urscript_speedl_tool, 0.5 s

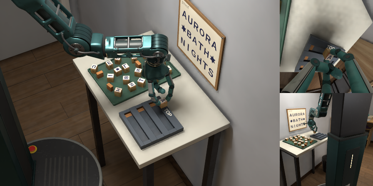R 47 1283 1125, 18 93 -32, 45 -37 -82, 32, tips 0 30 107, 19 11 157, -19 11 157. Base. Camera 1357, -2 74 67, 100 2 0

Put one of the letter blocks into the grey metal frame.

speedl(in_tool([-0.035, 0.130, 0.066, 0.00, -0.01, 0.03]), a=5)
rq_move(226)
set_thumb([0.000, 0.000, 0.000])
set_index([0.000, 0.000, 0.000])
set_middle([0.000, 0.000, 0.000])
set_base([0.000, 0.000, 0.000])
